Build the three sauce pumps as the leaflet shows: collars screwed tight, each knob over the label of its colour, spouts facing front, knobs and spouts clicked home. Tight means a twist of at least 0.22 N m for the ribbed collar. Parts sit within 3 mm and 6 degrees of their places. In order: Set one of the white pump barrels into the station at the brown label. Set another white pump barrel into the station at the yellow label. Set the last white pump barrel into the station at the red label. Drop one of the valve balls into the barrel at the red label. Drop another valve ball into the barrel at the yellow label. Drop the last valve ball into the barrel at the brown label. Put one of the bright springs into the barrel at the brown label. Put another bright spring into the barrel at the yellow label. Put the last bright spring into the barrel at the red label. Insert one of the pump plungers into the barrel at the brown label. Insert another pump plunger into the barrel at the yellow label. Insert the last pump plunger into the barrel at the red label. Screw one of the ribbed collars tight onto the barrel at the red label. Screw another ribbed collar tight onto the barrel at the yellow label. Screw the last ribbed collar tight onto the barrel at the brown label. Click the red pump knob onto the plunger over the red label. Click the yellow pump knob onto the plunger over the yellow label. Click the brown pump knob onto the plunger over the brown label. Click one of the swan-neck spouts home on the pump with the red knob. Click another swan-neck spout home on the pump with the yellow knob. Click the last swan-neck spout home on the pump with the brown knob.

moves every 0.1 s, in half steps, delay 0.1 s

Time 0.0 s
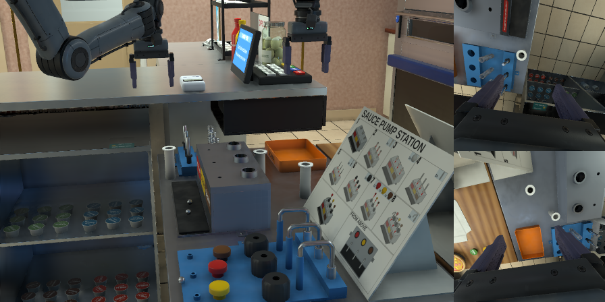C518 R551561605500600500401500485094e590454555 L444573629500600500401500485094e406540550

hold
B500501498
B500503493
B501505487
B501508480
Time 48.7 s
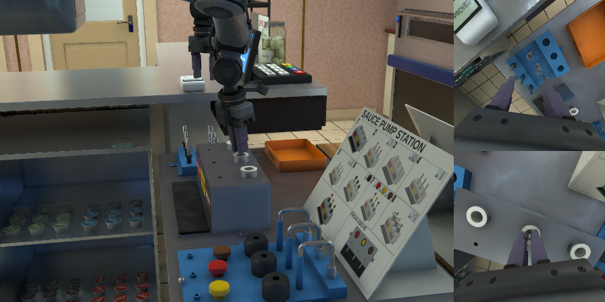C518 R506606576513599511562500422013e496504502 L481575670500600500580500441055e421479702

R501500498501500498500
hold
hold
R500500500500500500516
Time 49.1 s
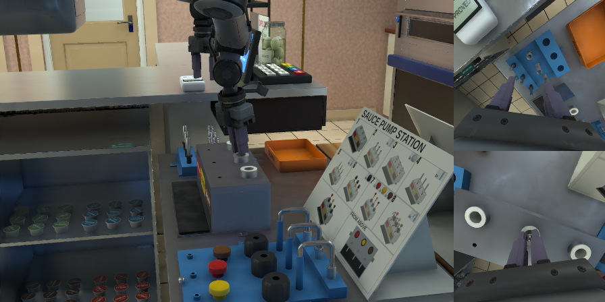C518 R506606575514598511562500422013e496504502 L481575670500600500580500441055e420480701

hold
hold
hold
hold
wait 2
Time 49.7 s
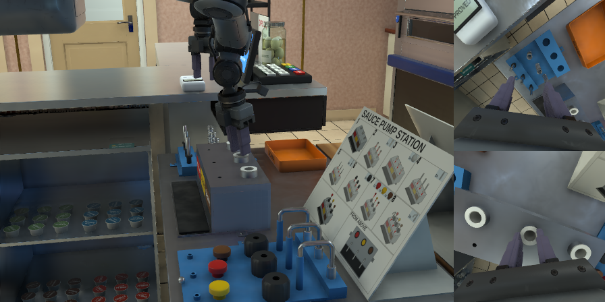C518 R506606575514598511562500422029e496504502 L481575670500600500580500441055e420480702

hold
hold
hold
hold
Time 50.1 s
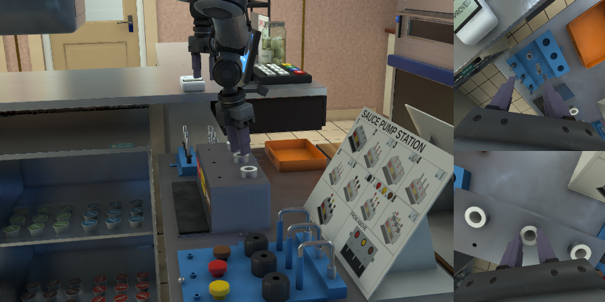C518 R506606575514598511562500422029e496504502 L481575670500600500580500441055e420480702

hold
R498486491
R492474477
R484482447498500501500
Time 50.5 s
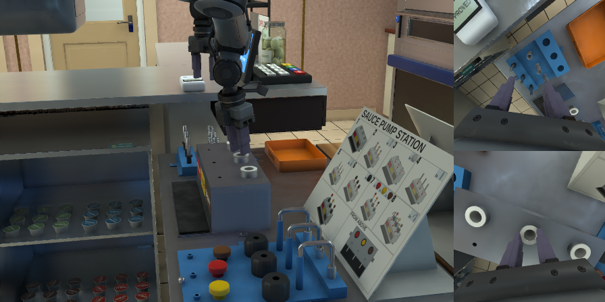C518 R505605575514598511562500422029e496503501 L481575670500600500580500441055e420480702

R474496419496500505500e499486433
R468502403496500505500e494486421
R467504399496500505500
R467508399496500505500
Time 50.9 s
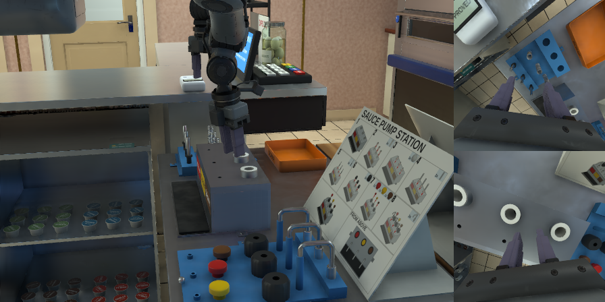C518 R500603559512599509562500422029e496500487 L481575670500600500580500441055e420480702

R466510396496500505500
R465512398496500505500
R467516399497500503500
R469522401497500503500e460498417
